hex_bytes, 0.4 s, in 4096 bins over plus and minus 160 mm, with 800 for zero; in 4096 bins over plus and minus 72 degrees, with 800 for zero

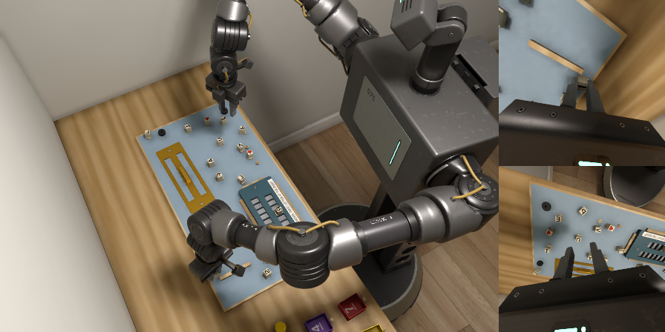R -78 1070 896, 0 100 0, 82 0 -57, 31. L -110 1206 436, 0 100 0, -70 0 -72, 16. Base. Camera 2061, -1 84 54, 100 1 0

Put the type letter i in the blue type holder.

800800800800800800B888057F8792800800800FFF800800800
